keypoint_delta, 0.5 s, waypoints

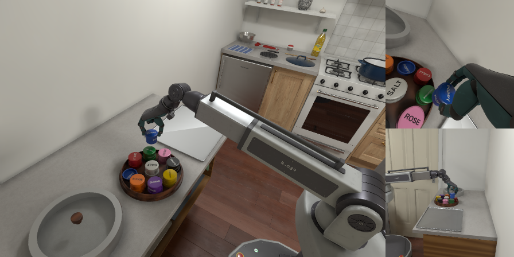R -128 568 710, 0 100 1, -99 0 13, 47, tips 14 15 122, 24 77 123, 7 77 123, -8 28 65, -17 31 57. Camera 1565, 5 60 80, 100 -9 0

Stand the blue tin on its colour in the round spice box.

R445507390485500504514500493t503525493i498486498m500488497r500501498l501500501
